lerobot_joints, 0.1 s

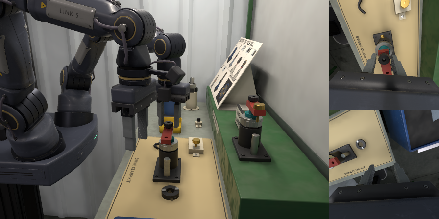R joints 12 15 -6 83 -18 77 2, 440 -403 207, -1 0 -100, -27 -96 0, 48. L joints -52 64 -22 49 5 82 111, 491 -165 155, 0 0 -100, 96 -29 0, 38. Torso joints 531. Base. Camera 540 -916 442, -8 95 -31, 100 8 0
{"right_j1.pos": 11.8, "right_j2.pos": 14.6, "right_j3.pos": -5.5, "right_j4.pos": 83.2, "right_j5.pos": -18.2, "right_j6.pos": 77.2, "right_j7.pos": 1.8, "right_grip.pos": 44, "left_j1.pos": -52.0, "left_j2.pos": 63.9, "left_j3.pos": -22.3, "left_j4.pos": 49.2, "left_j5.pos": 4.6, "left_j6.pos": 82.1, "left_j7.pos": 111.2, "left_grip.pos": 34, "t1.pos": 530.7, "forward.pos": 0.0, "left.pos": 0.0, "turn_left.pos": 0.0}

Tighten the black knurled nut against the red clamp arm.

{"right_j1.pos": 11.8, "right_j2.pos": 14.6, "right_j3.pos": -5.5, "right_j4.pos": 83.2, "right_j5.pos": -18.2, "right_j6.pos": 77.1, "right_j7.pos": 1.8, "right_grip.pos": 44, "left_j1.pos": -53.8, "left_j2.pos": 64.7, "left_j3.pos": -27.4, "left_j4.pos": 49.2, "left_j5.pos": 9.3, "left_j6.pos": 82.4, "left_j7.pos": 136.3, "left_grip.pos": 34, "t1.pos": 530.7, "forward.pos": 0.0, "left.pos": 0.0, "turn_left.pos": 0.0}
